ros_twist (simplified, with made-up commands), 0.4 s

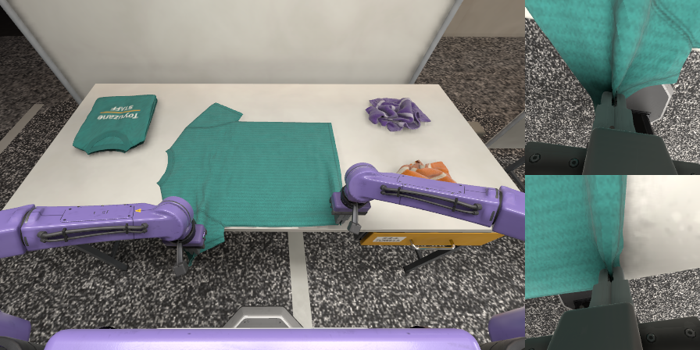R 429 -243 811, 1 0 -100, -1 -100 0, 5. L 335 196 811, 0 0 -100, -1 -100 0, 4. Base. Head 0 54. Camera 123 0 1474, 58 0 -81, 0 -100 0

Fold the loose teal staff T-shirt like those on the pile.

right_twist: {linear: {x: -0.081, y: 0.002, z: 0.000}, angular: {x: 0.00, y: 0.01, z: 0.00}}
right_gripper: {position: 0.006}
left_twist: {linear: {x: -0.082, y: 0.003, z: 0.000}, angular: {x: 0.00, y: 0.00, z: 0.00}}
left_gripper: {position: 0.000}
cmd_vel: {linear: {x: 0.000, y: 0.000}, angular: {z: 0.000}}
head: {pan: 0.00, tilt: 0.00}
